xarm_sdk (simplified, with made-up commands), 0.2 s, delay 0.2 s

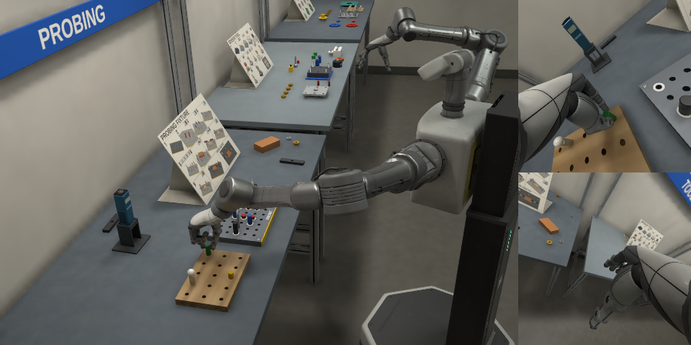R 508 -443 298, 0 0 -100, 100 0 0, 104, tips 9 -10 133, 25 112 135, 7 113 135, -11 113 131. L 547 631 55, 0 0 -100, -93 -37 0, 5, tips 16 -35 134, 17 -65 136, 7 -47 80, -11 -44 71. Base. Camera -357 1549 1000, 53 -70 -48, -81 -58 -5
right.set_servo_cartesian([508.4, -442.5, 297.7, -179.9, 0.0, 90.0])
right.set_gripper_position(850)
right.move_thumb(8.8, -9.9, 133.1)
right.move_index(24.9, 112.2, 134.9)
right.move_middle(6.5, 112.7, 135.3)
right.move_ring(-11.4, 113.1, 131.3)
left.set_servo_cartesian([547.3, 631.2, 55.3, 179.9, 0.3, -68.1])
left.set_gripper_position(40)
left.move_thumb(16.0, -34.9, 134.3)
left.move_index(16.8, -65.0, 135.6)
left.move_middle(6.8, -47.0, 79.8)
left.move_ring(-10.6, -43.6, 71.2)
base.move(0.0, 0.0, 0.0)

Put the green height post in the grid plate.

right.set_servo_cartesian([508.6, -442.4, 297.7, -179.9, 0.0, 90.0])
left.set_servo_cartesian([547.1, 631.1, 56.1, 179.9, 0.3, -68.1])
left.set_gripper_position(0)
left.move_thumb(17.0, -45.2, 131.3)
left.move_index(18.9, -53.9, 131.6)
left.move_middle(6.8, -47.0, 75.9)
left.move_ring(-10.6, -43.6, 68.2)
base.move(-0.1, -0.1, 0.0)
